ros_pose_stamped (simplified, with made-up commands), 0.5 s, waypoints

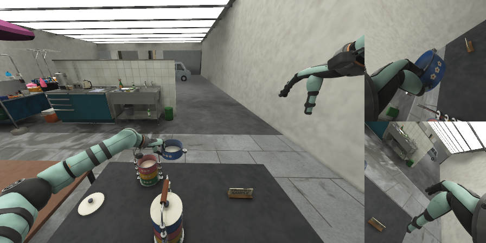R 471 -272 598, 21 2 -98, 97 9 21, 81, tips 13 -10 103, 18 89 104, 3 90 105. L 590 165 279, 20 -21 -96, -64 71 -29, 0, tips 12 -32 103, 20 -39 105, 5 -40 104. Base. Camera 104 9 696, 90 10 -43, 10 -99 0
right_pose: {position: {x: 0.4714, y: -0.2724, z: 0.5979}, orientation: {x: 0.671, y: 0.734, z: 0.077, w: 0.071}}
right_gripper: {position: 0.0806}
right_thumb: {thumb_x: 0.0127, thumb_y: -0.0104, thumb_z: 0.1033}
right_index: {index_x: 0.0178, index_y: 0.0890, index_z: 0.1043}
right_middle: {middle_x: 0.0034, middle_y: 0.0897, middle_z: 0.1053}
left_pose: {position: {x: 0.5904, y: 0.1646, z: 0.2786}, orientation: {x: -0.356, y: 0.923, z: -0.137, w: 0.054}}
left_gripper: {position: 0.0000}
left_thumb: {thumb_x: 0.0122, thumb_y: -0.0315, thumb_z: 0.1028}
left_index: {index_x: 0.0199, index_y: -0.0394, index_z: 0.1046}
left_middle: {middle_x: 0.0052, middle_y: -0.0400, middle_z: 0.1042}
base: {forward: 0.0000, left: 0.0000, turn_left: 0.000}

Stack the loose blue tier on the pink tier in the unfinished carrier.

right_pose: {position: {x: 0.4710, y: -0.2713, z: 0.5983}, orientation: {x: 0.671, y: 0.734, z: 0.077, w: 0.071}}
right_thumb: {thumb_x: 0.0126, thumb_y: -0.0103, thumb_z: 0.1033}
right_middle: {middle_x: 0.0034, middle_y: 0.0896, middle_z: 0.1053}
left_pose: {position: {x: 0.5947, y: 0.2743, z: 0.2960}, orientation: {x: -0.445, y: 0.883, z: -0.131, w: 0.066}}
left_thumb: {thumb_x: 0.0178, thumb_y: -0.0666, thumb_z: 0.0808}
left_index: {index_x: 0.0121, index_y: -0.0199, index_z: 0.0927}
left_middle: {middle_x: 0.0020, middle_y: -0.0211, middle_z: 0.0902}
base: {forward: 0.0000, left: 0.0001, turn_left: 0.000}
